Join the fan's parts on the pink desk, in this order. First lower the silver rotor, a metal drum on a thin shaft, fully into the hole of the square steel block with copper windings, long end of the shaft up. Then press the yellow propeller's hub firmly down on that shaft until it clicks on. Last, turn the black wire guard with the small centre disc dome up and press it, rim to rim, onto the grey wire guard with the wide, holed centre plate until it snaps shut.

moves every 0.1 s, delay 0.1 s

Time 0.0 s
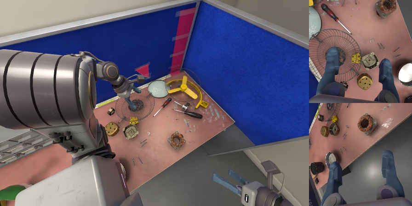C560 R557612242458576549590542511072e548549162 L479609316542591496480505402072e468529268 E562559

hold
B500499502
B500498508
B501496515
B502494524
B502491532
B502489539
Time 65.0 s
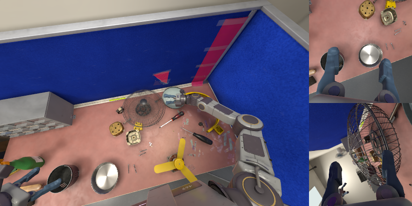C567 R519660327404525514523596487072e599612272 L414606232512591541593505462072e459526212 E483566

R497505481
R493503489
R491502496
R491501500
R496500501
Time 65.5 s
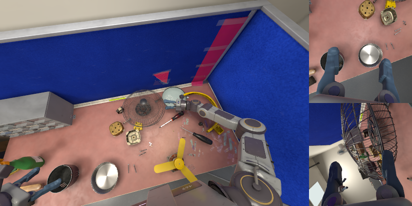C567 R518662320403521513519597487072e601614269 L414606232512591541593505462072e459526212 E483566

R501499500
hold
hold
hold
hold
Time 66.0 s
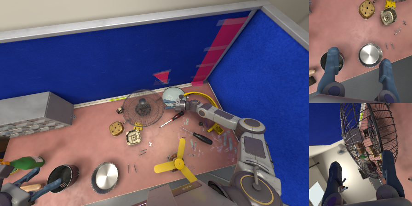C567 R518662320403521513519597487072e601614269 L414606232512591541593505462072e459526212 E483566

hold
hold
hold
hold
hold
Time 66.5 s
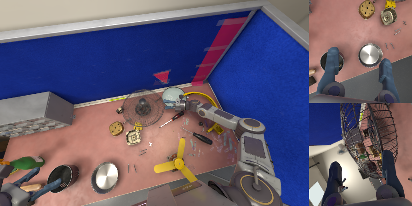C567 R518662320403521513519597487072e601614269 L414606232512591541593505462072e459526212 E483566

hold
hold
hold
hold
hold
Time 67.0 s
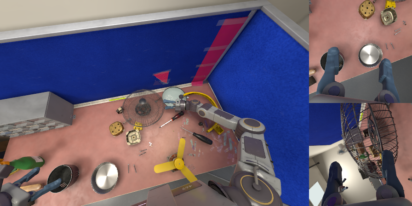C567 R518662320403521513519597487072e601614269 L414606232512591541593505462072e459526212 E483566

hold
hold
R503501512500502499500
R506502524500504498500
R506503534500507498500
R503503537500508498500
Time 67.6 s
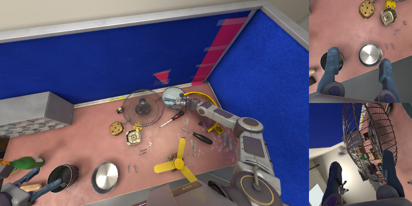C567 R519662325404522516520597486072e600614270 L414606232512591541593505462072e459526212 E483566

R497503538500509498500
R492503538501509499500
R488504537501509499500
R486504534500509499500
R483503530500508499500
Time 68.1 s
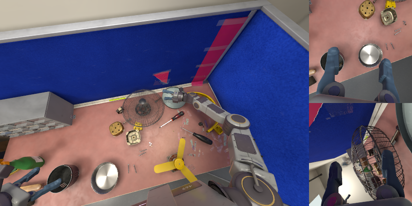C567 R517664341407524528520597484072e590617275 L414606232512591541593505462072e459526212 E483566

R481502526500507499500
R481503520500506499500
R482503515500505499500
R486502507
R490500501
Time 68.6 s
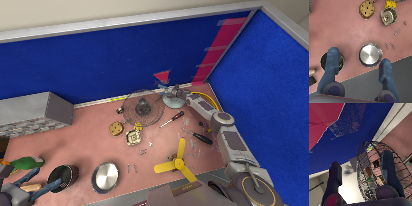C567 R509665351410525536520596482072e577619278 L414606232512591541593505462072e459526212 E483566

R493499496
R494500496500501500500
R496500497
hold
hold
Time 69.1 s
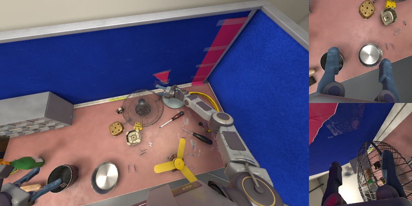C567 R506665350411525537520596482072e576620278 L414606232512591541593505462072e459526212 E483566

hold
R499500499
hold
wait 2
R508494499501499499500
R516488497503498498491
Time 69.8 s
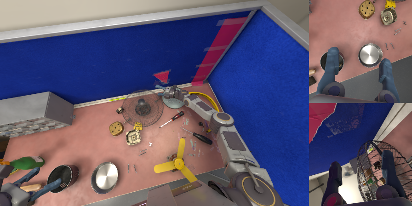C567 R506665349411525537520596482072e577620278 L414606232512591541593505462072e459526212 E483566

R517482494508493494500e525487500
R511478490513488490481
R502475486517483487500
R499474483520480484484
R498475482521479483500
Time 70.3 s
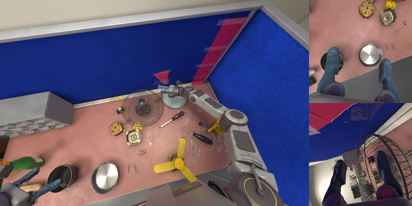C567 R511656346409531528533594502051e586613279 L414605232512591541593505462072e459526212 E483566

R497476482522478482485
R493477483523478482500
R490478483523478482487
R486481483522478482500
R482484483521479482490
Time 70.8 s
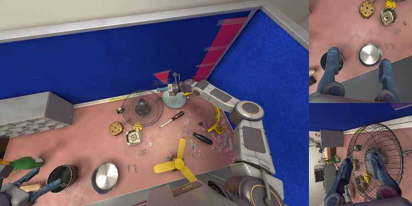C567 R508646338413548513549575545026e589598282 L414606232512591541593505462072e459526212 E483566

R476488484521480483500
R471490484521480483491
R468492484521480483500
R467492484521480483493
R467493485521480483500
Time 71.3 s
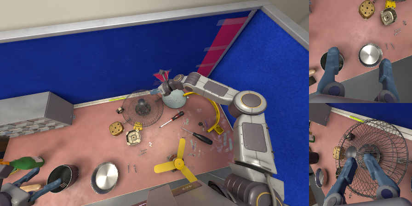C567 R497641331426566507545542579012e581586286 L414606232512591541593505462072e459526212 E483566

R467492485521479483491
R467492485521479482500
R469492486520481483500
R478495490514487488500
hold
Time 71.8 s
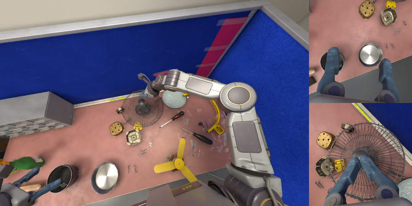C567 R482638324442581510523505597000e563574287 L414606232512591541593505462072e459526212 E483566

hold
hold
hold
R500513498
R501526496
